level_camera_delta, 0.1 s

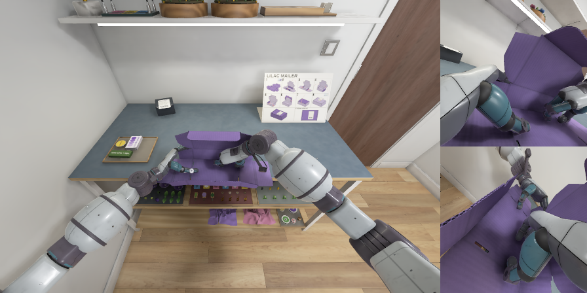R 45 622 493, -1 95 32, -100 -2 3, 29, tips 25 24 133, 24 93 135, 9 54 93. L -128 594 507, 90 39 22, 5 41 -91, 94, tips 30 -5 154, 30 -119 154, 6 -119 155. Base. Head 0 45. Camera 1447, 0 70 71, 100 0 0

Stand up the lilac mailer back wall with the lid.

R499519500499500497505t502499502i499507505m500500500 L505514500503500500504t488507498i501505501m500502500 B500500500 E499500
